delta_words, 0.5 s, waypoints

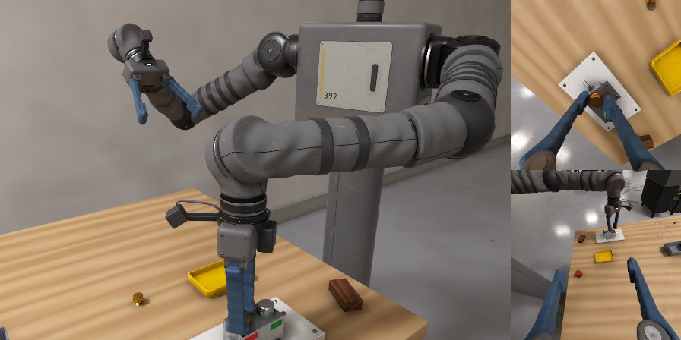R -185 168 896, 53 58 -62, -76 -1 -65, 124. L -13 392 499, 0 100 0, 20 0 98, 31. Camera 466, 1 32 95, 100 -2 0

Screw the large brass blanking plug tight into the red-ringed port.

R right 0 L right 0 tipaway 0 close 30
